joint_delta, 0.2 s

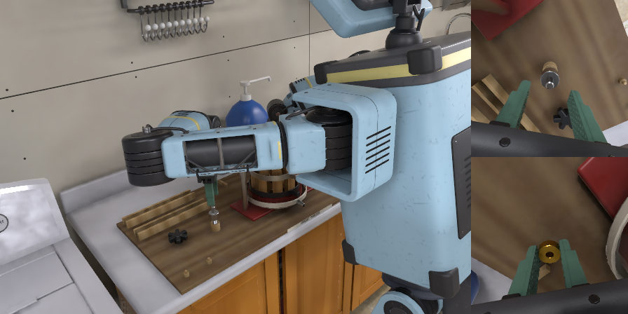R joints 101 15 -117 69 -79 56 -8, 563 -85 51, 8 13 -99, -86 52 0, 26. L joints 100 56 -100 113 -96 80 -77, 419 270 127, 1 0 -100, -70 71 -1, 48. Torso joints 497. Base. Camera -395 777 679, 73 -54 -42, -62 -78 -8

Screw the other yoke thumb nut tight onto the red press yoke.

R564522503565504529632474 L500500500501500500500500 B500500500
